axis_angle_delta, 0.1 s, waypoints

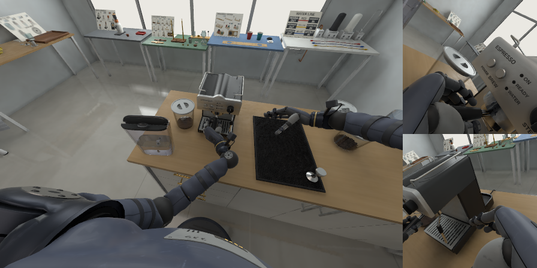R 602 -188 203, -30 76 -58, 93 37 0, 96, tips 15 -11 123, 21 102 125, 4 104 125, -13 105 122, -28 103 103. L 596 64 154, 99 -6 -14, -7 -100 -5, 16, tips 13 -33 125, 23 -69 125, 4 -60 121, -13 -83 122, -26 -79 110. Base. Head 14 52. Camera 123 18 649, 60 15 -79, 25 -97 0

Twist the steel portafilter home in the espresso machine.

right position: 0.0 0.0 0.0; thumb: 0.0 0.0 0.0; index: 0.0 0.2 0.0; middle: 0.0 0.0 0.0; ring: 0.0 0.0 0.0; little: 0.0 0.0 0.0
left position: 0.0 0.0 0.1; rotation: 0.01 -0.78 0.63 0.5; gripper: 4.1; thumb: -0.2 2.1 0.0; index: 0.0 -1.0 0.1; middle: 0.0 -0.4 0.0; ring: 0.0 -0.8 0.0; little: 0.1 0.0 0.0
base: 0.0 0.0 0.0
